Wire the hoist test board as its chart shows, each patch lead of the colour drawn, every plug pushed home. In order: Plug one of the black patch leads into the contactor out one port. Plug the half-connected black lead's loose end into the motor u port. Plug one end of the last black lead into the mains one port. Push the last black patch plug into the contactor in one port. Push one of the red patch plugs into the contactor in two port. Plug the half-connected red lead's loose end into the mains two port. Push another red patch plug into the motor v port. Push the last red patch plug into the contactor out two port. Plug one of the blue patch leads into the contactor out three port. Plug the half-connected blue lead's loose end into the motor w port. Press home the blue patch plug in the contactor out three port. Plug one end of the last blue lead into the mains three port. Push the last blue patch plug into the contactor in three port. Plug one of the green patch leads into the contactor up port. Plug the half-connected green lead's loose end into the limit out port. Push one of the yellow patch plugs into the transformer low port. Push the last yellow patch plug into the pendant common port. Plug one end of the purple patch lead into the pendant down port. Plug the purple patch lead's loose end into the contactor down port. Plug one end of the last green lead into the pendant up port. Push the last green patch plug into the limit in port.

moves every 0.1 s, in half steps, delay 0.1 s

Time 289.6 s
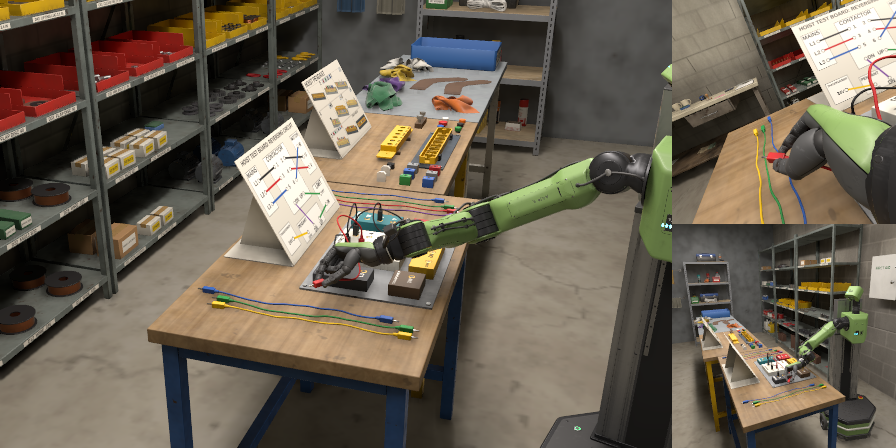C524 R497705639435558451435492576002t517535624i516558626m507545563r490543556e593694698

hold
hold
hold
hold
hold
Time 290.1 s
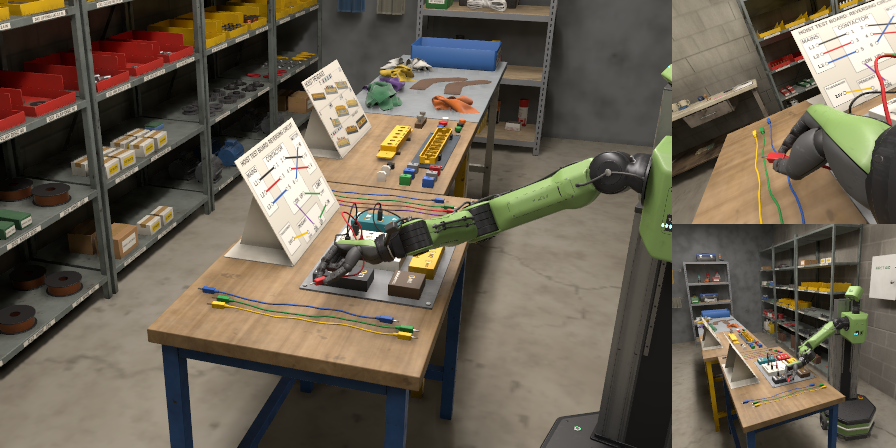C524 R497704639435558451436492576002t517535624i516558626m507545563r490543556e593694698

hold
hold
hold
Rt502509497
hold
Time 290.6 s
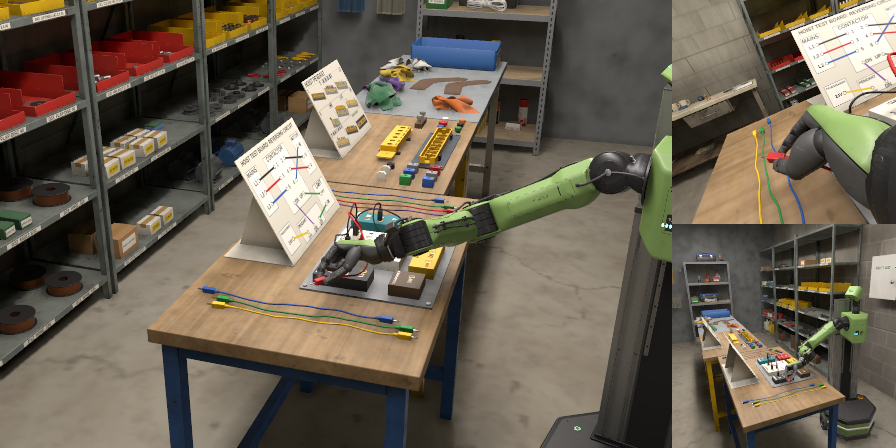C524 R497704639435558451436492576002t517535624i516558626m507545563r490543556e593694698

hold
hold
hold
R500492502506500500500
R502484504514500497500
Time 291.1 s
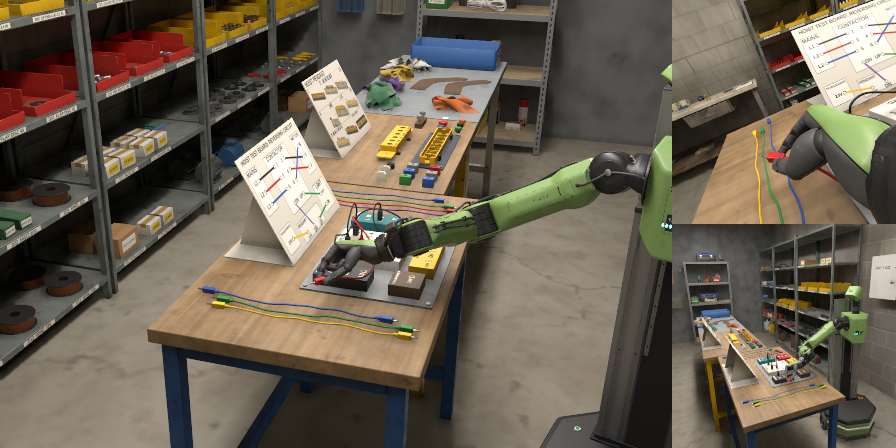C524 R497704639435558452436491576002t518535624i516558625m507545563r490543556e592694698

R502476506522500497500
R505476508526498494500
R505474510530498492500
R507472512531498490500
R509474511533496488500
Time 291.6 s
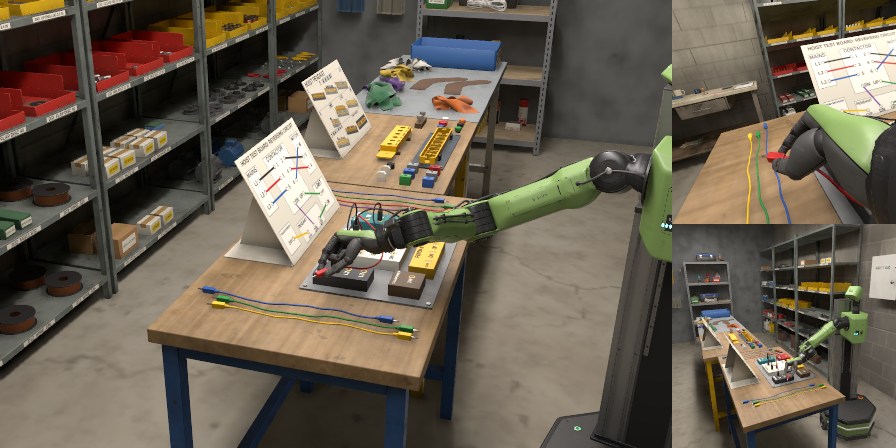C524 R498699642439571465434479572002t518535624i516558625m507545563r490543556e590692695

R509476511531494488500
R509478509531494486500
R509480509529492486500
R506484508529490486500
R506486506527488486500
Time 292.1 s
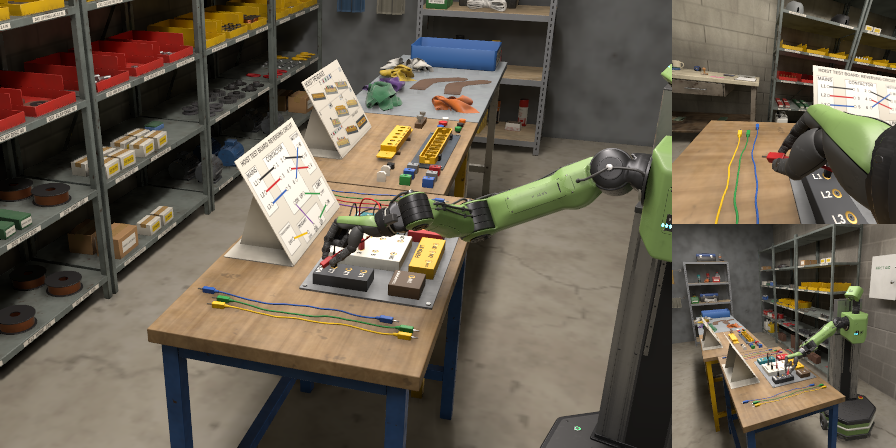C524 R501693645450585484427468560002t518535624i516558625m507545563r490543556e588690690

R504490502525488486500
R502494500523486486500
R500498500523484486500
R502498500525484486500
R504498500525484488500
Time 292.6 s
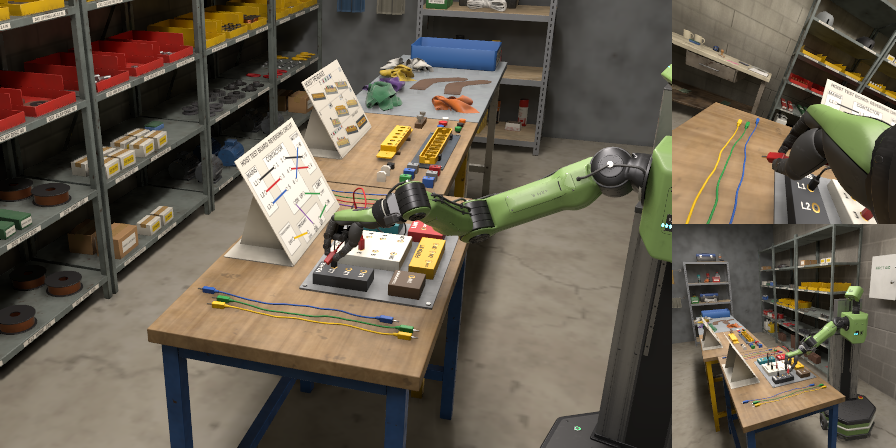C524 R502692646462593499416466542002t518535624i516558625m507545563r490543556e587688686

R504496504525484488500
R506494506525484488500
R508492507525484488500
R511492511525484488500
R511490513527486488500
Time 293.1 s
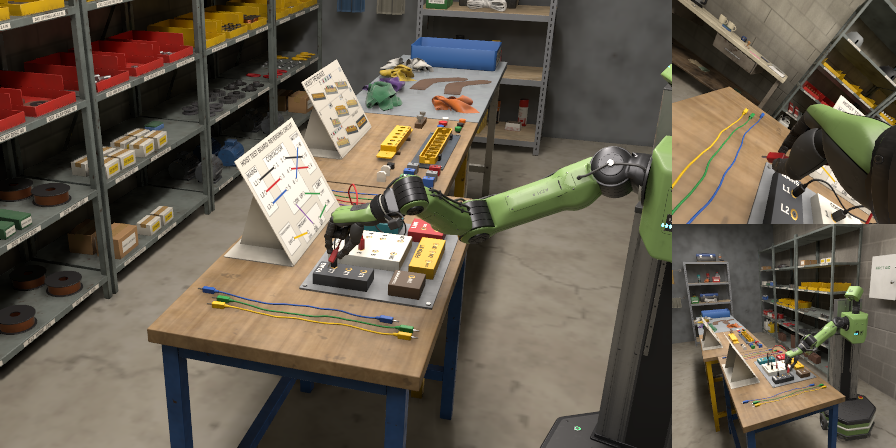C524 R504691648471595516408469522002t518535624i516558625m507545563r490543556e586687684

R511490517527486486500
R513490517527486486500
R513488519527486486500
R515488521527486486500
R515490521527486486500
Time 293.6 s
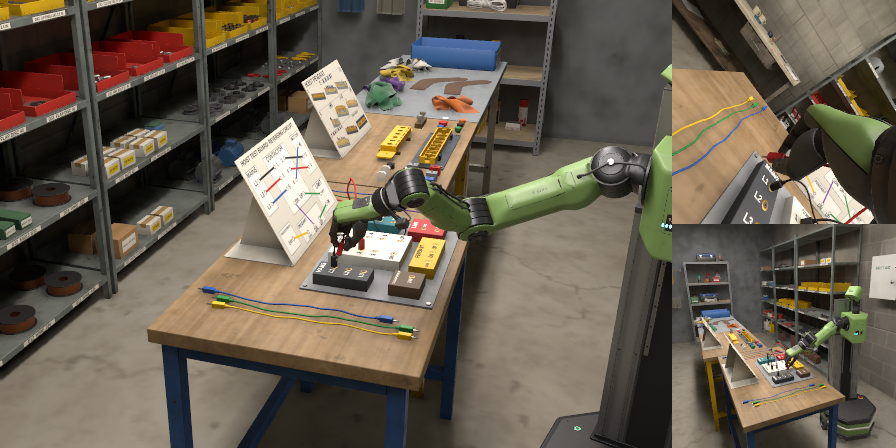C524 R507688654479591536403477502002t518535624i516558625m507545563r490543556e585685684

R515492521527486486500
R516494523525488486500
R514496523523490486500
R512502525521492487500
R510510525519496487500
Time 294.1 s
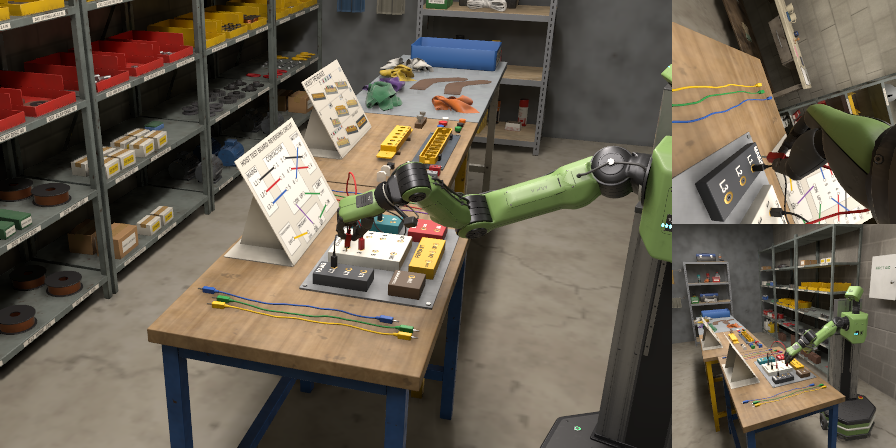C524 R511686660485583554401491487002t518535624i516558625m507545563r490543556e585684685

R508522524513502489500
R503532522508506494500
R501538518506508496500
R499542514504506496500
R501540508502506498500
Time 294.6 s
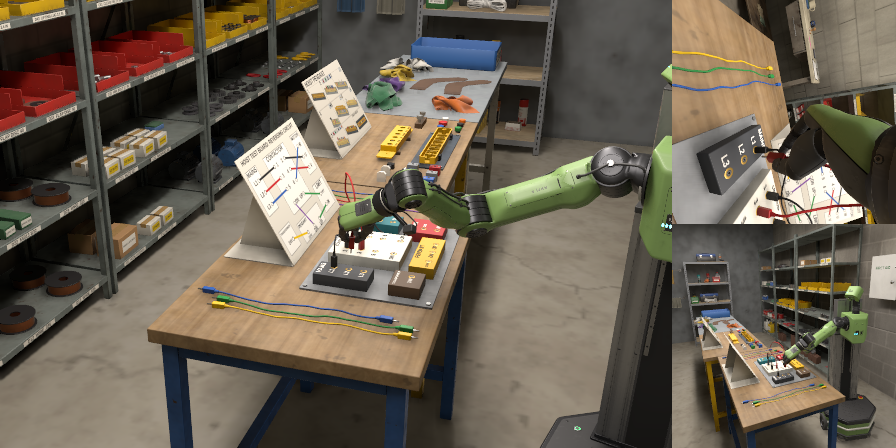C524 R513693666493578562401499489002t518535624i516558625m507545563r490543556e586686688

R500536504t500509498i501489496
R500528502500502500500
R500520502500502498500
R500510500
hold
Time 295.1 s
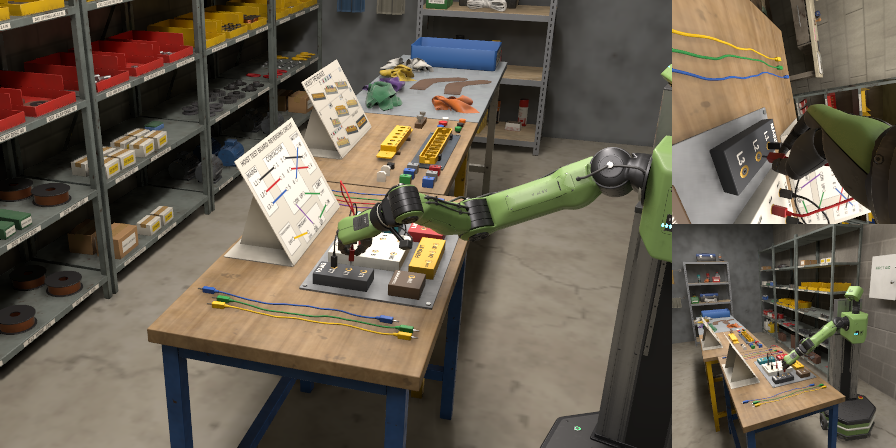C524 R513701668496578562400501492002t517534625i516558625m507545563r490543556e587688688

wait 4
R500498500
hold
hold
hold
R498502502504496496500
R496506506505494492500
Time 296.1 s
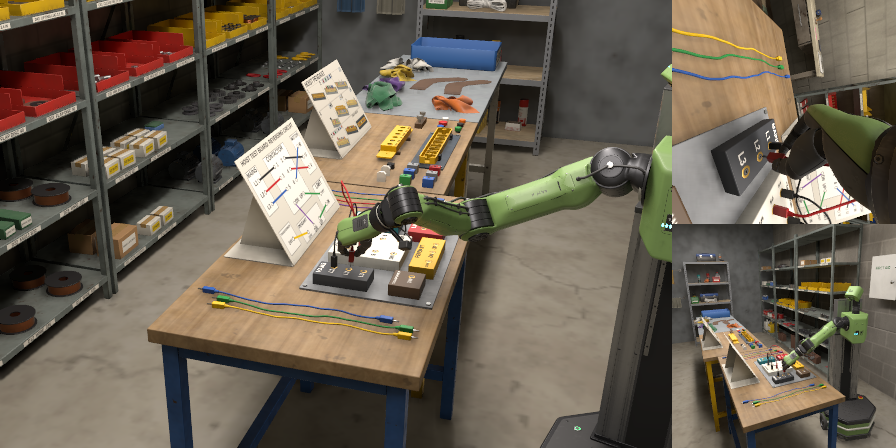C524 R513701668496578563400502491002t517534625i516558625m507545563r490543556e587688688

R494508506
R496506504502500498500
R498504504
R498506504
R498506504
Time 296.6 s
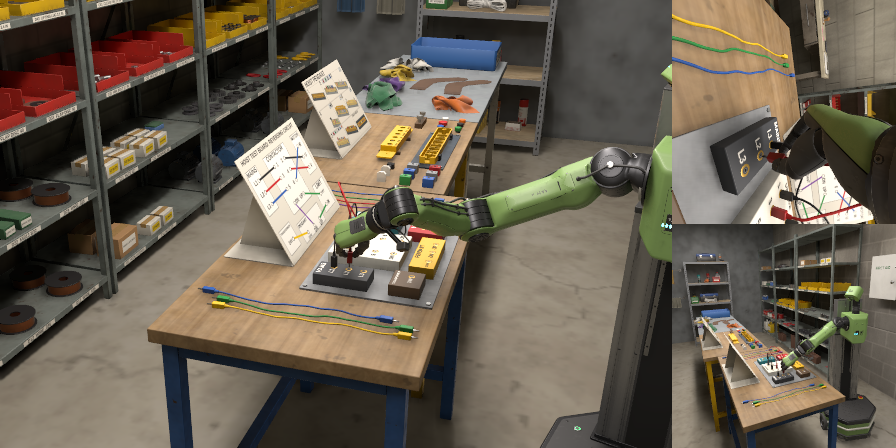C524 R512703669497576564401505490002t517534625i516558625m507545563r490543556e587688688

R498504504500502500500
R498502502
R498502502
R498504500
R500506500
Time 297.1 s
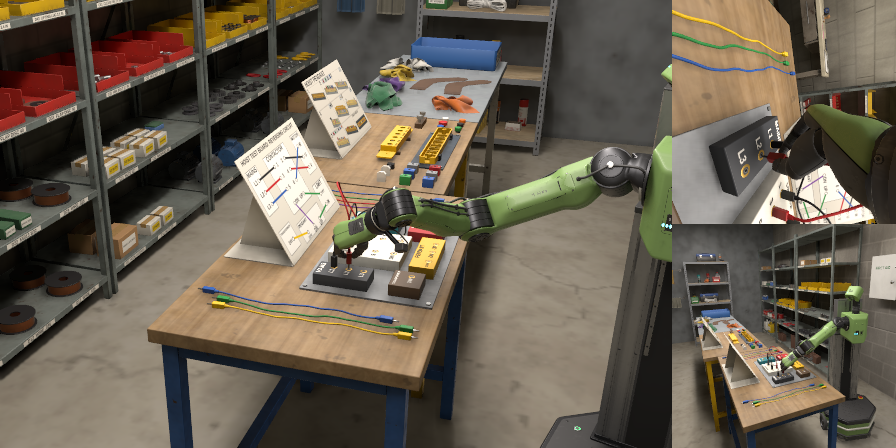C524 R511704670498577564401505491002t517535625i516558625m507545563r490543556e587688688

Rt500512496i502487496
R500506498t501515495i502485494
Rt502517494i503483493
Rt502518493i503481492
R500506500t503521492i504479491
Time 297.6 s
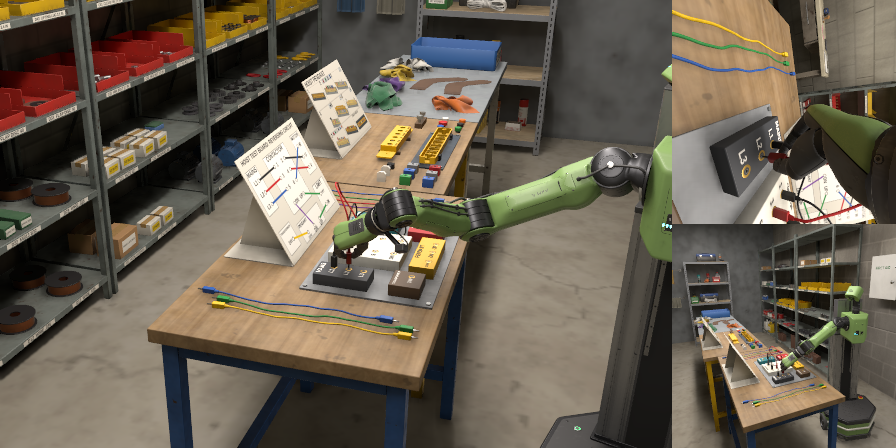C524 R511704670498577564401505491001t516535624i516557625m507545563r490543556e587688688

Ri504478490
Rt503521492
R500502500
R500500500
Rt501522491
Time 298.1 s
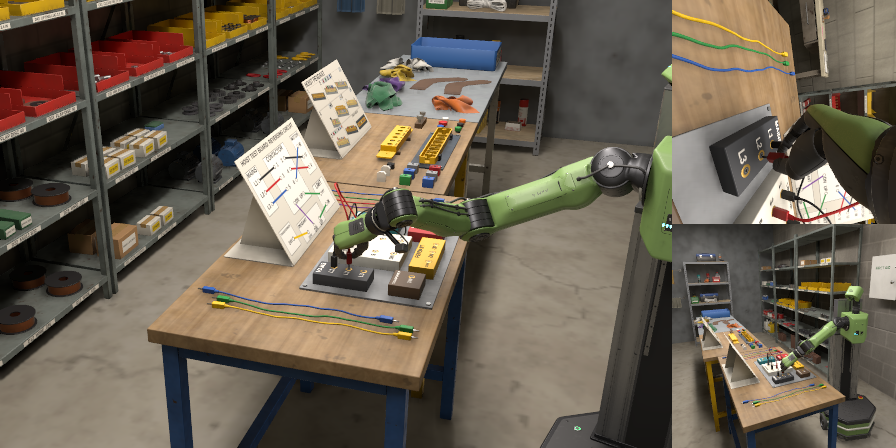C524 R511704670498577564401505491001t517535624i518557625m507545563r490543556e587688688

R500500500
hold
R500498498t501519493i501482492
R500496498t501512496i499488496
Rt501510497i499490497
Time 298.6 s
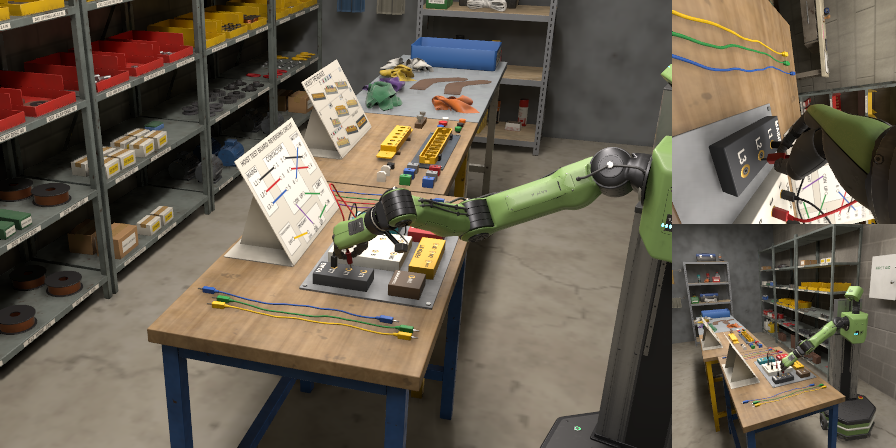C524 R511704670498577564401505491001t514536624i518558625m507545563r490543556e587688688

R500496500
hold
R500496500
hold
R500496500
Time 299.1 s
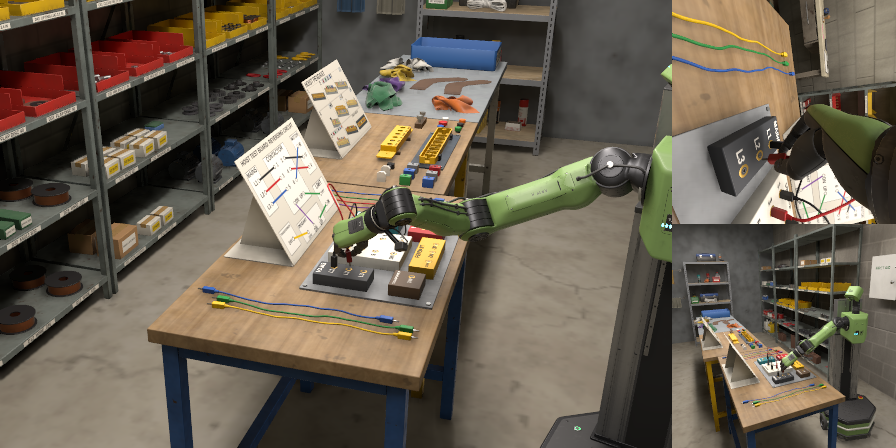C524 R511703670498577564401505491001t514535624i516558626m507545563r490543556e587688688

hold
hold
R502498500
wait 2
R500498498
hold
R502498498500500500500
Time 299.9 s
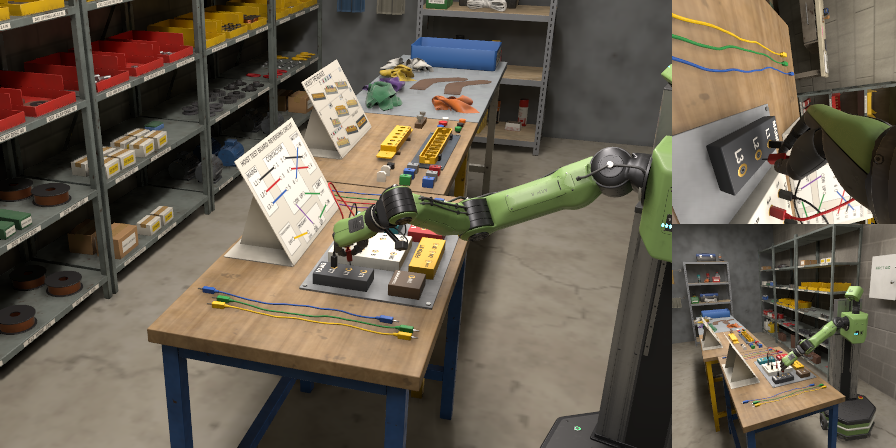C524 R511702669498577564401505491001t514535624i516558626m507545563r490543556e587688688

hold
R502500498
hold
R502502498500500502500
R502500498
R502500498
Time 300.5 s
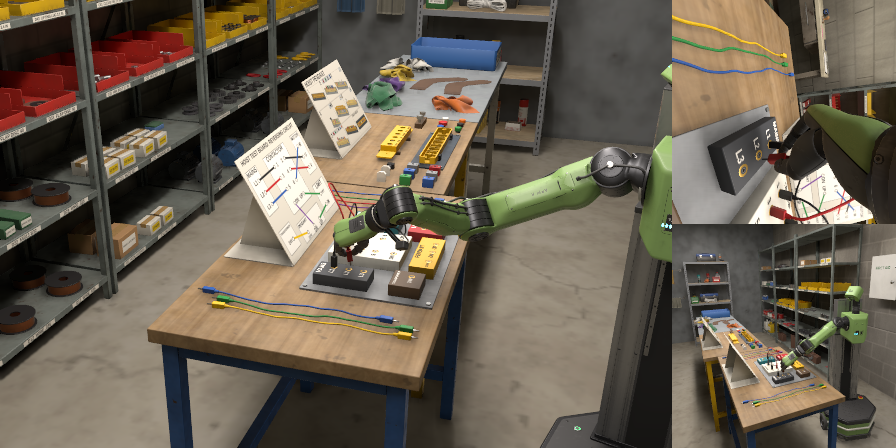C524 R512702669497577564401504491001t514535624i516558626m507545563r490543556e587688688

R502500498
R502502496498500500500
hold
R502500498498500502500
R502500498
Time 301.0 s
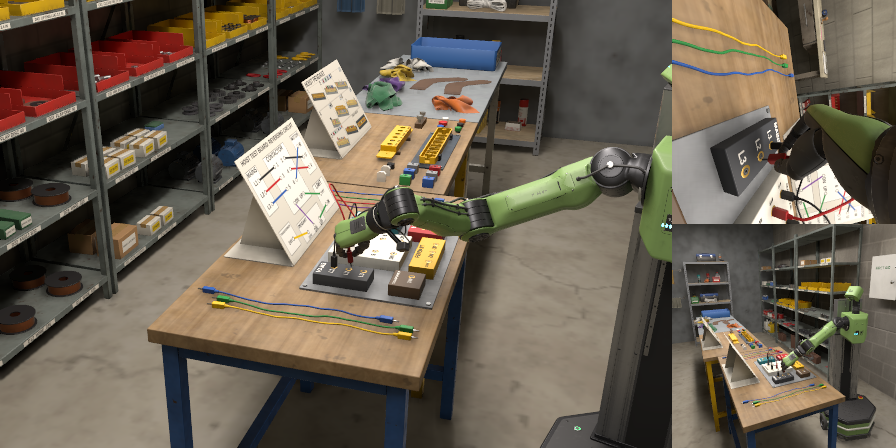C524 R512703668497577563401504491001t514535624i516558626m507545563r490543556e587688688

R502500498
R502500498
hold
R502502500
hold
hold
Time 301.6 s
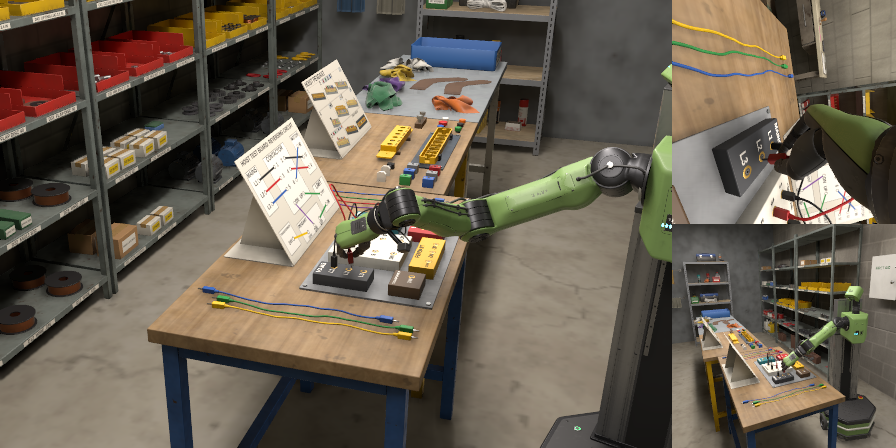C524 R512703668496577563400503491001t514535624i516558626m507545563r490543556e587689688

hold
R502496500
R502492500
R500492500
R500494500
hold
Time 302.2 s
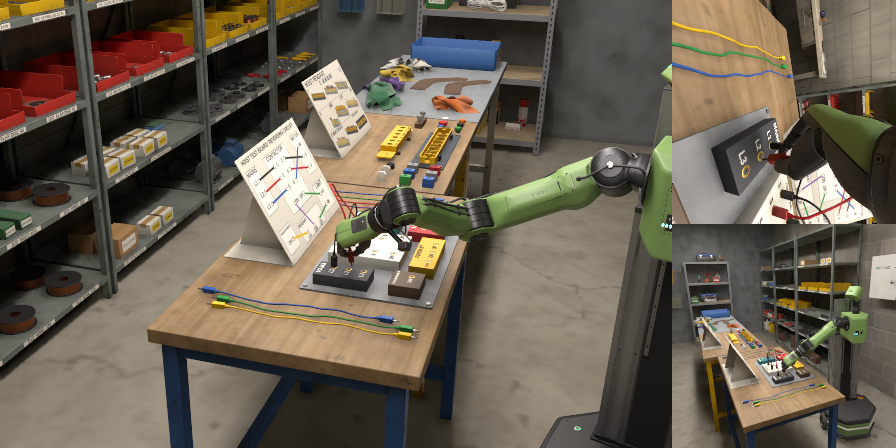C524 R512702668496577563400503491001t514535624i516558626m507545563r490543556e587688688

hold
R500496500
hold
R500496500
hold
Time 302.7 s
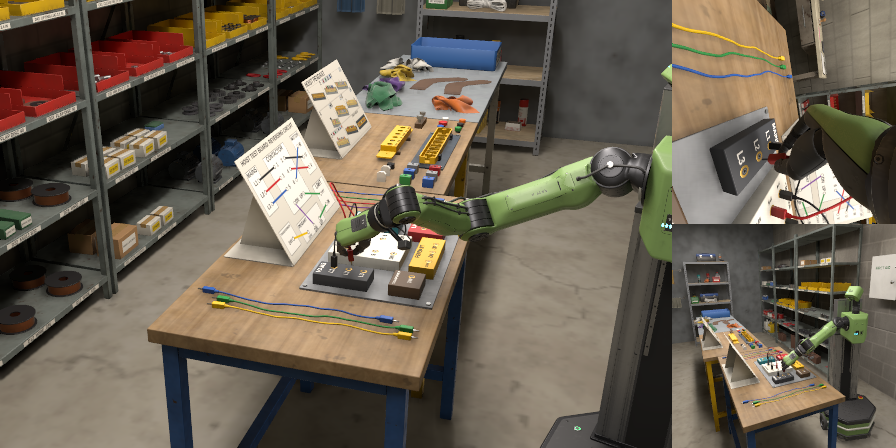C524 R512701668496577563400503491001t514535624i516558626m507545563r490543556e587688688

R502496500
hold
R500496500
hold
R500498500
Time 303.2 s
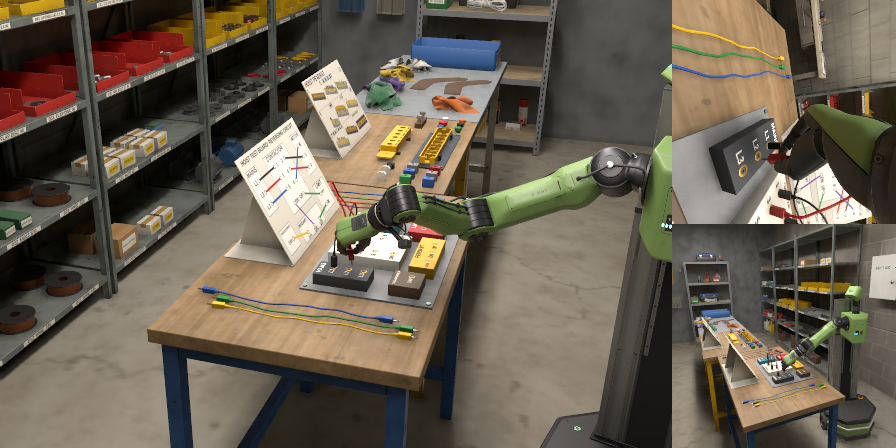C524 R512701668496577563400503491001t514535624i516558626m507545563r490543556e587688688

R502498500
R502496500500500502500
hold
R500498500498502502500
R500498500498502504500
R502498500498502504500
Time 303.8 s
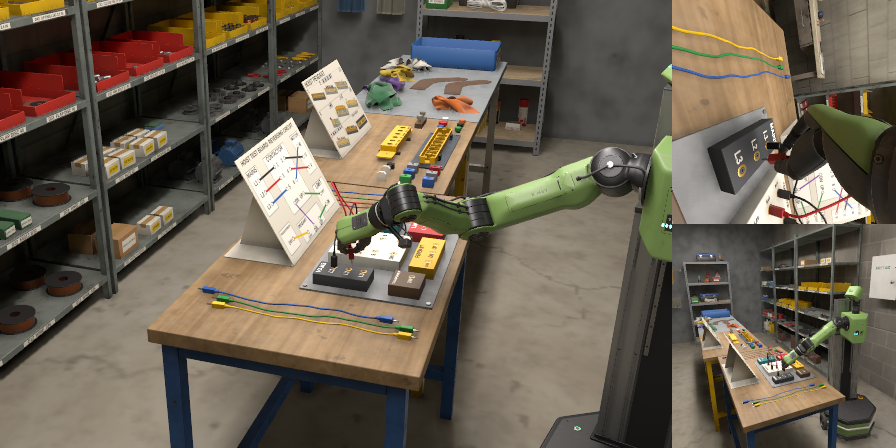C524 R512700668496578563400501491001t514535624i516558626m507545563r490543556e587688689

R502500500498502504500
R502500498498502504500
R502500498498502504500
R502500498498502504500
R502502498498502504500
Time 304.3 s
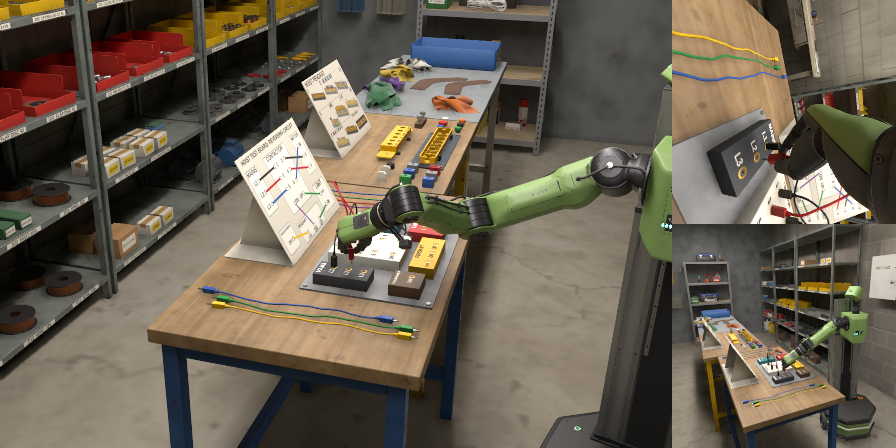C524 R513700668494579561400497493001t514535624i516558626m507545563r490543556e587688690

R502502498498502504500
R502500498496502504500
R502500498496502504500
R502502500498502504500
R502502500498502504500
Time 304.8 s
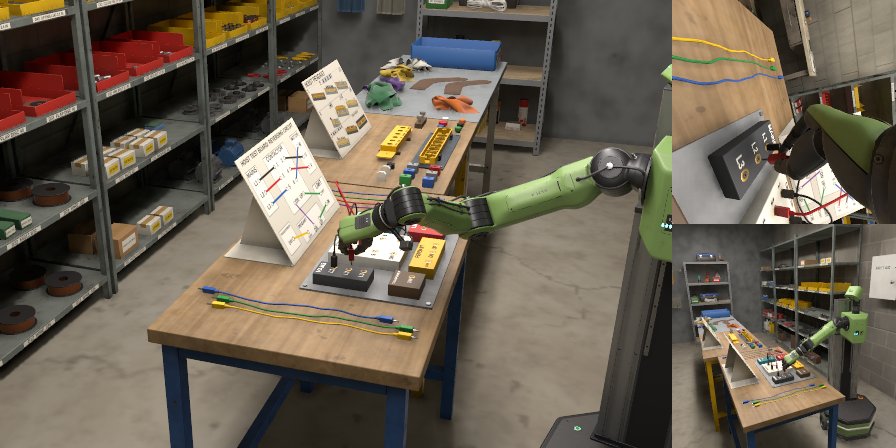C524 R513701667492580560400493495001t514535624i516558626m507545563r490543556e588688691

R502500500498502504500
R502500500
R502500498498502502500
R502500498
hold
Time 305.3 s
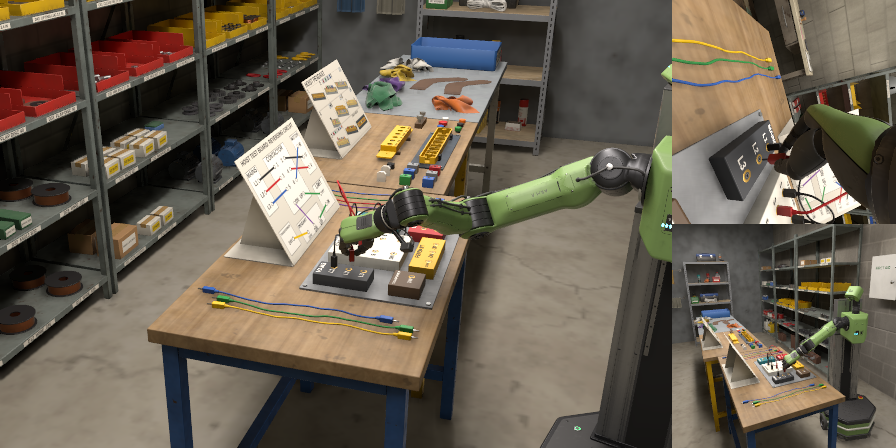C524 R513701667490581558401491497001t514535624i516558626m507545563r490543556e588689692

R502502500500500502500
hold
hold
hold
R498500502500502498500
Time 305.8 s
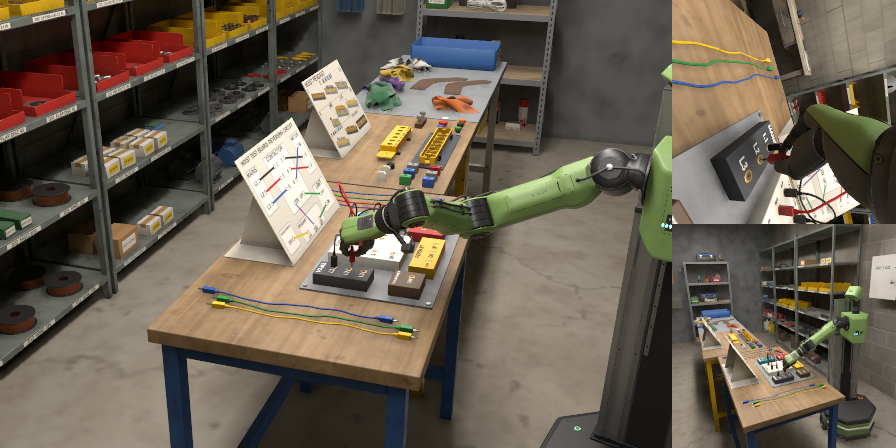C524 R513701667490580558401490497001t514535624i516558626m507545563r490543556e588689692

R496502504500504494500
R496506504
R496506504
R498504504
R498502504500502500500
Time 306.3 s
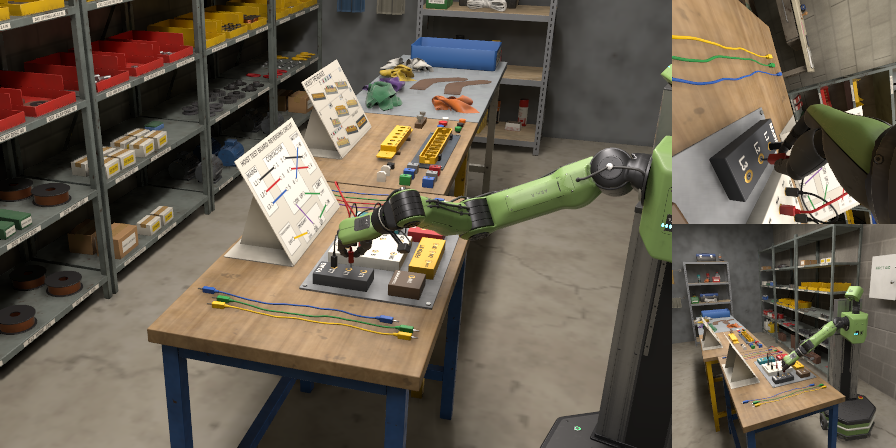C524 R512702668493581559400492499001t514535624i516558626m507545563r490543556e588689691

R498504502
R498504502
R500504500
R500504500
hold
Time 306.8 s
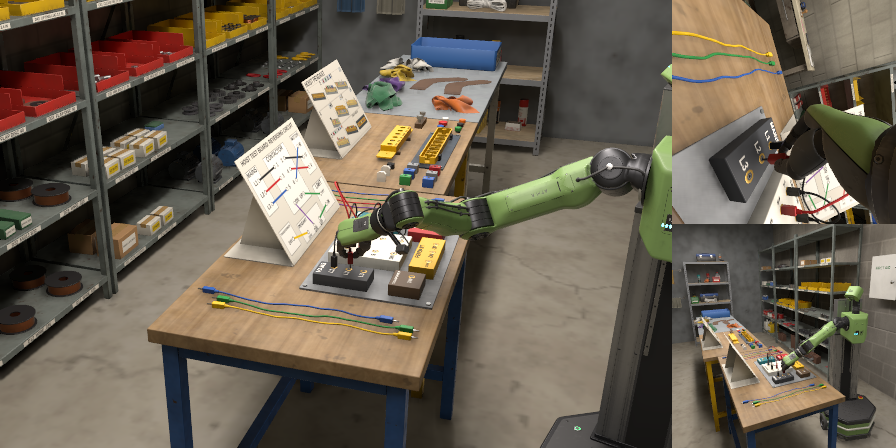C524 R512704669493581558400492499001t514535624i516558626m507545563r490543556e588689691

R502502498
R502502498
hold
hold
hold
R500496500
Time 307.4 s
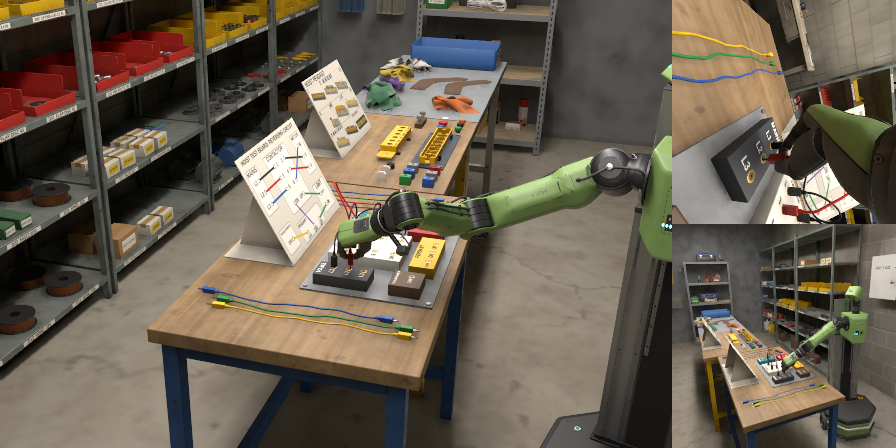C524 R512704668493581558400492499001t514536624i516559626m507545563r490543556e588689691

R500492500
R500492500
R500494500
hold
R500498500
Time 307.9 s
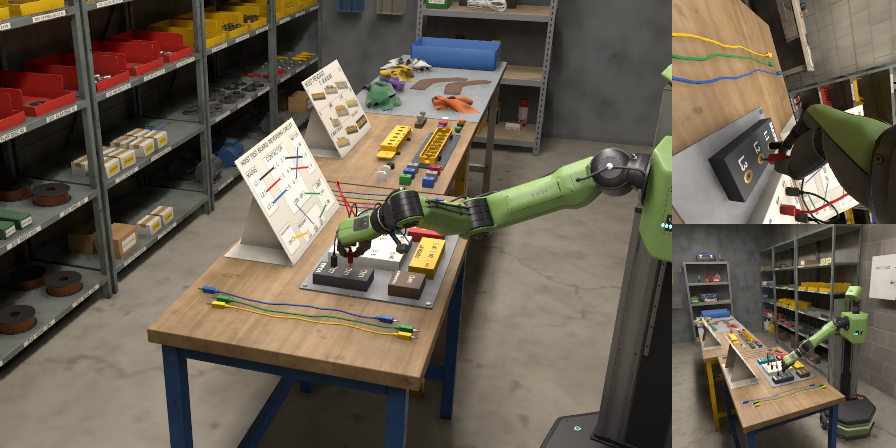C524 R512703668493581558400492499001t514536624i516559626m507545563r490543556e588689691

R500498500
hold
R500496500
hold
R502496500
hold
R500496500
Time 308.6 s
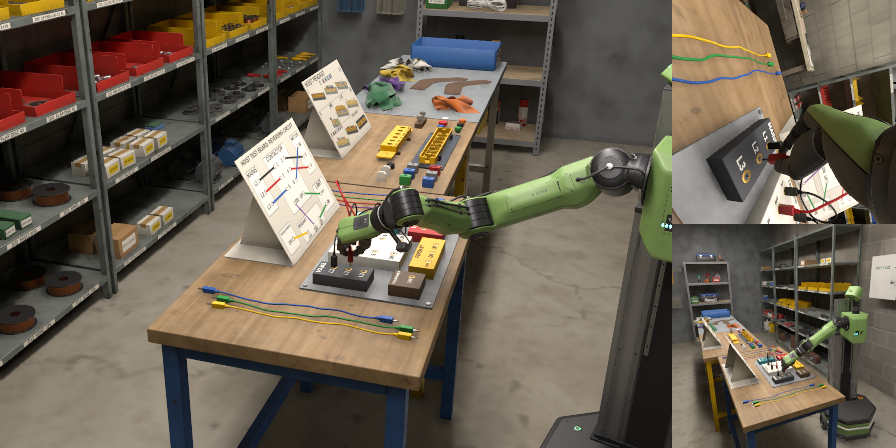C524 R512702668493581558400492499001t514536624i516559626m507545563r490543556e588688691

hold
hold
R500498498
R502496498
hold
R500498500
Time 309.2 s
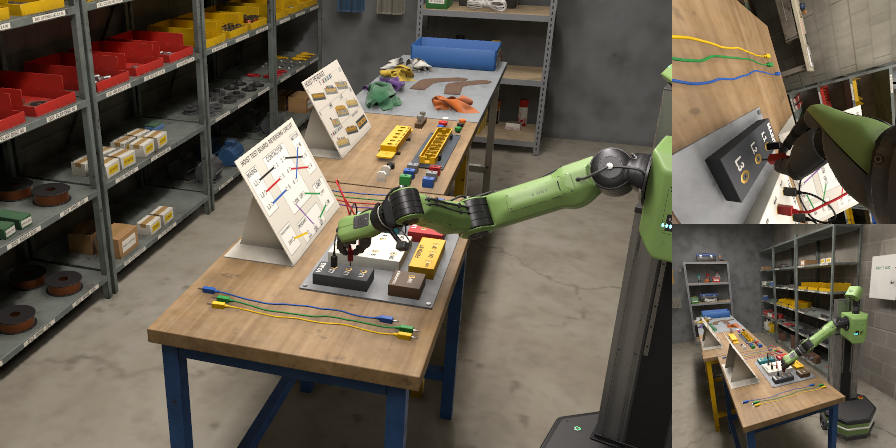C524 R512701668493581558400493499001t514536624i516559626m507545563r490543556e588688691

hold
hold
hold
R502500498498500502500
hold
hold
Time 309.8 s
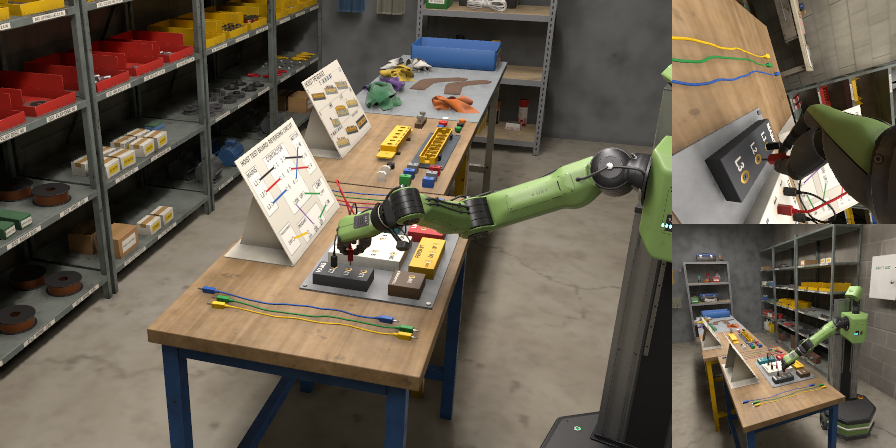C524 R512701668493581558400492499001t514536624i516559626m507545563r490543556e588688691

R500500500
hold
R502502498
R502502498498502500500
hold
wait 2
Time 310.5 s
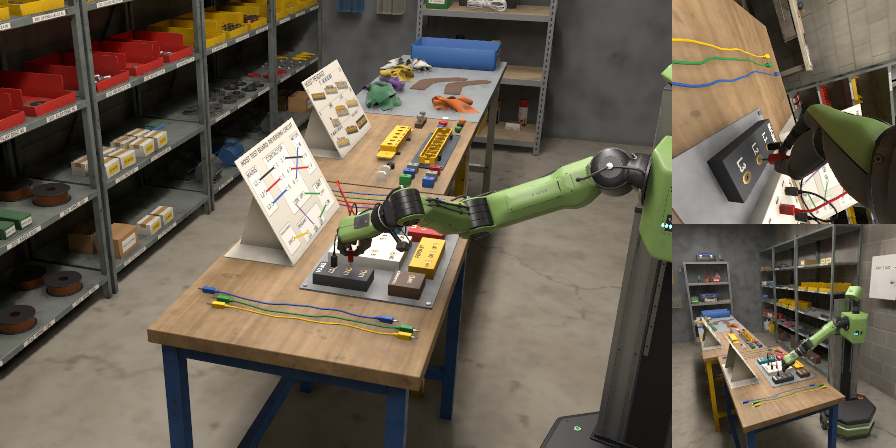C524 R512702668493582557400491500001t514536624i516559626m507545563r490543556e588688691

R500502500
hold
hold
R502500498
hold
hold
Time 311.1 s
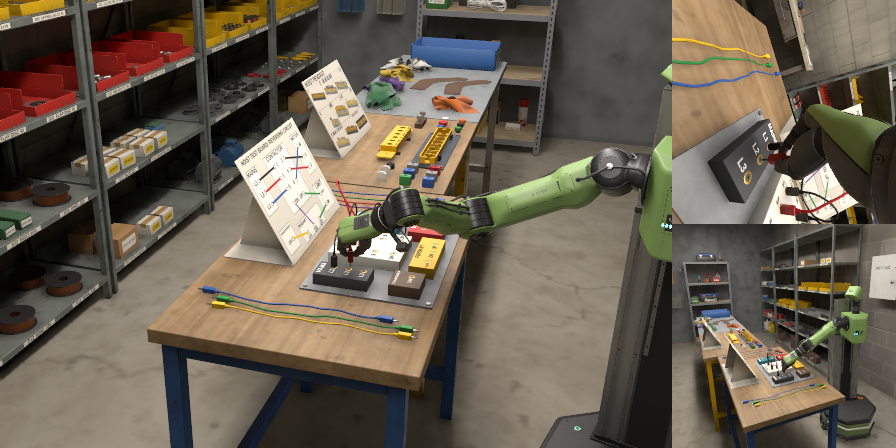C524 R512702668493582557400492500001t514536624i516559626m507545563r490543556e588689691

R500500500
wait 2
R500502502500502502500
R500504504498504502500
R498504506
R498504504
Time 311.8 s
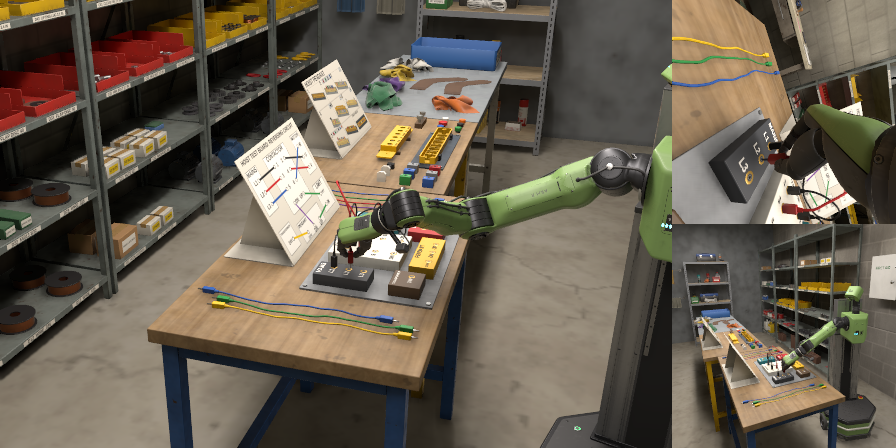C524 R512703668493582557400491502001t514536624i516559626m507545563r490543556e588689691

R498504504
R498504504500500500500
R498502504
R498502502500502500500
R498502500
